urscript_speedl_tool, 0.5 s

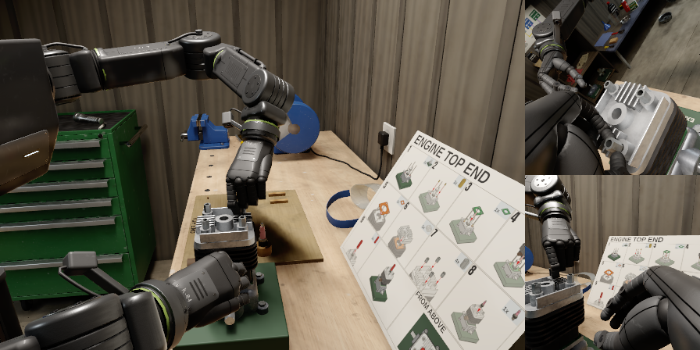R -73 288 399, -4 62 78, 87 -36 34, 11, tips 13 27 105, 18 51 105, 3 51 105, -10 52 102, -23 53 92. L -40 278 570, 0 100 2, 36 -2 93, 4, tips 15 -26 91, 15 -48 92, 5 -38 53, -8 -36 48, -19 -35 43. Base. Camera 462, -1 35 94, 100 4 0

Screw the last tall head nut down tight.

speedl(in_tool([0.000, 0.000, 0.000, 0.00, 0.00, 0.00]), a=5) # right
rq_move(221) # right
set_thumb([0.000, 0.000, 0.000]) # right
set_index([0.000, 0.000, 0.000]) # right
set_middle([0.000, 0.000, 0.000]) # right
set_ring([0.000, 0.000, 0.000]) # right
set_little([0.000, 0.000, 0.000]) # right
speedl(in_tool([0.002, 0.004, 0.001, 0.01, 0.02, -1.66]), a=5) # left
rq_move(231) # left
set_thumb([0.000, -0.001, 0.000]) # left
set_index([0.001, -0.009, -0.002]) # left
set_middle([0.000, 0.000, 0.010]) # left
set_ring([0.000, 0.004, 0.009]) # left
set_little([0.000, 0.002, 0.006]) # left
set_base([0.000, 0.000, 0.000])
